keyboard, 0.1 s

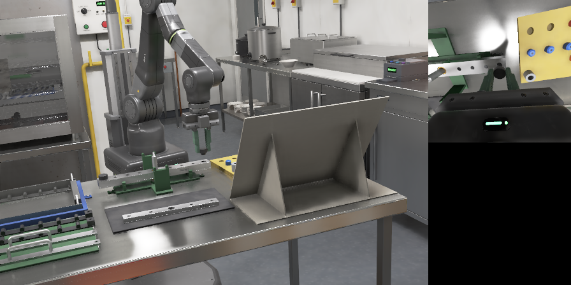R -70 430 1544, 0 100 0, 94 0 33, 26. Base. Camera 524, -2 26 97, 100 8 0

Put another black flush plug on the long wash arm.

> a1 f7 w1 x26
